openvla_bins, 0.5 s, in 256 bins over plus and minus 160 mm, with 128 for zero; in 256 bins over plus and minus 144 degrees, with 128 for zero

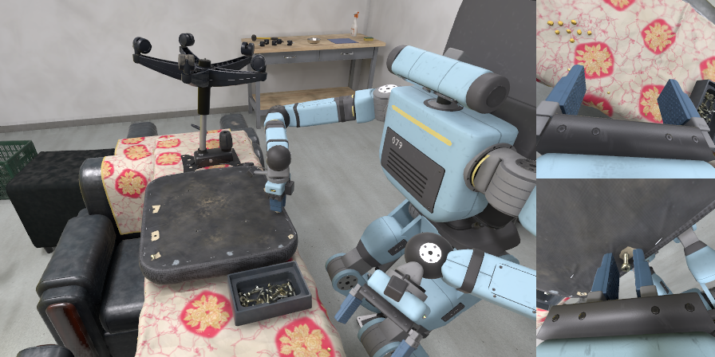R 32 85 1089, 1 85 53, 36 -50 79, 22. L 165 266 560, -61 79 -4, -59 -43 68, 94. Camera 753, 0 -84 -54

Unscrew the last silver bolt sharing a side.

128 128 128 129 166 152 0 128 128 128 128 128 128 255
